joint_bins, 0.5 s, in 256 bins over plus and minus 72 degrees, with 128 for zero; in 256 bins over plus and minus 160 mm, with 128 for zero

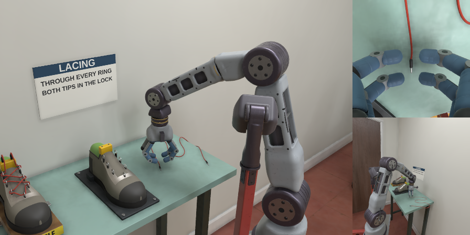R joints -43 11 111 0 58 138, 655 311 27, 0 0 -100, -9 -100 0, 20, tips 18 -18 130, 18 18 130, -18 18 130, -18 -18 130. Torso joints 174. Base. Camera -398 609 697, 86 -29 -41, -31 -95 2

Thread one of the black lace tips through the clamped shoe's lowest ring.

130 133 128 127 123 127 41 128 128 128 128 128 128 128 128 128 128 128 128 128 128 128 128
